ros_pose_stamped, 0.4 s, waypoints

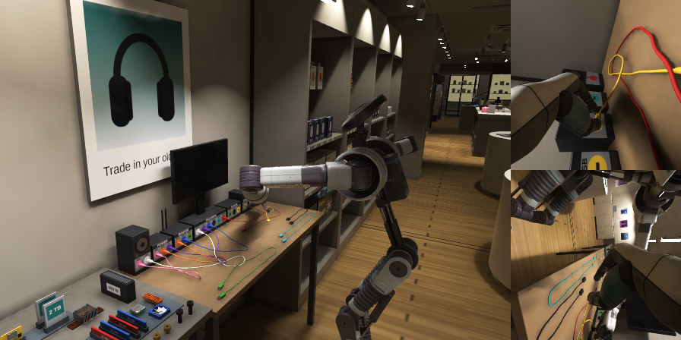R 417 -342 138, 61 44 -66, -50 86 11, 16, tips 21 33 153, 23 84 155, 9 54 92. L 814 -130 57, 76 -11 -65, -4 98 -21, 1, tips 17 -42 153, 24 -72 155, 9 -56 79. Base. Camera -318 1760 835, 49 -84 -24, -86 -50 1
right_pose: {position: {x: 0.4168, y: -0.3416, z: 0.1376}, orientation: {x: -0.215, y: 0.886, z: 0.157, w: 0.380}}
right_gripper: {position: 0.0159}
right_thumb: {thumb_x: 0.0210, thumb_y: 0.0326, thumb_z: 0.1531}
right_index: {index_x: 0.0232, index_y: 0.0836, index_z: 0.1545}
right_middle: {middle_x: 0.0088, middle_y: 0.0542, middle_z: 0.0924}
left_pose: {position: {x: 0.8137, y: -0.1300, z: 0.0566}, orientation: {x: -0.063, y: 0.905, z: -0.088, w: 0.412}}
left_gripper: {position: 0.0015}
left_thumb: {thumb_x: 0.0175, thumb_y: -0.0420, thumb_z: 0.1526}
left_index: {index_x: 0.0243, index_y: -0.0723, index_z: 0.1555}
left_middle: {middle_x: 0.0088, middle_y: -0.0555, middle_z: 0.0786}
base: {forward: 0.0000, left: 0.0000, turn_left: 0.000}

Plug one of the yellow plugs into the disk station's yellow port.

right_pose: {position: {x: 0.4174, y: -0.3418, z: 0.1374}, orientation: {x: -0.215, y: 0.886, z: 0.157, w: 0.379}}
right_gripper: {position: 0.0161}
right_thumb: {thumb_x: 0.0213, thumb_y: 0.0323, thumb_z: 0.1531}
right_middle: {middle_x: 0.0088, middle_y: 0.0542, middle_z: 0.0926}
left_pose: {position: {x: 0.8019, y: -0.1291, z: 0.0572}, orientation: {x: -0.049, y: 0.907, z: -0.048, w: 0.416}}
left_gripper: {position: 0.0000}
left_thumb: {thumb_x: 0.0221, thumb_y: -0.0551, thumb_z: 0.1490}
left_index: {index_x: 0.0263, index_y: -0.0584, index_z: 0.1510}
base: {forward: 0.0001, left: 0.0000, turn_left: 0.000}
